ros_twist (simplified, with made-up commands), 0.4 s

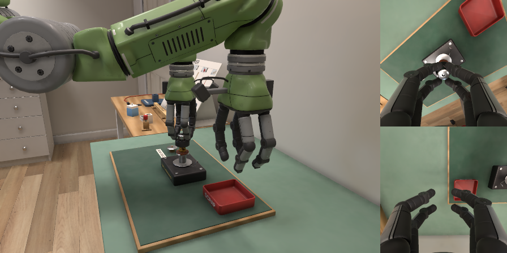R 539 -297 166, 0 0 -100, -1 100 0, 31, tips 18 -24 147, 18 23 147, -18 23 147, -18 -23 147. L 518 -51 130, 0 0 -100, -60 -80 0, 4, tips 18 10 147, 18 -10 147, -18 -11 147, -18 11 147. Base. Camera 296 -670 369, 35 88 -32, 93 -37 0

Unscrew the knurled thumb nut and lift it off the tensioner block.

right_twist: {linear: {x: 0.000, y: 0.000, z: 0.000}, angular: {x: 0.00, y: 0.00, z: 0.00}}
right_gripper: {position: 0.031}
right_thumb: {thumb_x: 0.000, thumb_y: 0.000, thumb_z: 0.000}
right_index: {index_x: 0.000, index_y: 0.000, index_z: 0.000}
right_middle: {middle_x: 0.000, middle_y: 0.000, middle_z: 0.000}
right_ring: {ring_x: 0.000, ring_y: 0.000, ring_z: 0.000}
left_twist: {linear: {x: 0.001, y: -0.001, z: 0.001}, angular: {x: 0.00, y: 0.00, z: 0.24}}
left_gripper: {position: 0.000}
left_thumb: {thumb_x: 0.000, thumb_y: -0.019, thumb_z: -0.007}
left_index: {index_x: 0.000, index_y: 0.025, index_z: -0.009}
left_middle: {middle_x: 0.000, middle_y: 0.025, middle_z: -0.009}
left_ring: {ring_x: 0.000, ring_y: -0.025, ring_z: -0.009}
cmd_vel: {linear: {x: 0.000, y: 0.000}, angular: {z: 0.000}}
